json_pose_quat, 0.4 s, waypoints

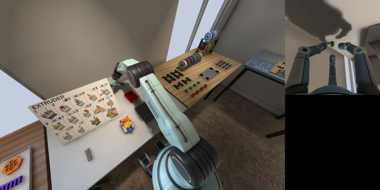R 700 71 823, 30 50 -81, -55 79 29, 35, tips 0 -26 147, 22 13 147, -22 13 147. Base. Head -36 51. Camera 37 165 1463, 51 -37 -78, -59 -81 0
{"arm": {"position": [0.700, 0.071, 0.823], "rotation": [0.219, -0.248, 0.919, 0.214], "gripper": 0.035, "thumb": [0.000, -0.026, 0.147], "index": [0.022, 0.013, 0.147], "middle": [-0.022, 0.013, 0.147]}, "base": [0.000, 0.000, 0.000], "head": [-0.630, 0.891]}

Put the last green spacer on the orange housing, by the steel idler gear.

{"arm": {"position": [0.707, 0.081, 0.819], "rotation": [0.222, -0.248, 0.918, 0.217], "gripper": 0.026, "thumb": [0.000, -0.021, 0.147], "index": [0.017, 0.010, 0.147], "middle": [-0.018, 0.011, 0.147]}, "head": [-0.628, 0.891]}
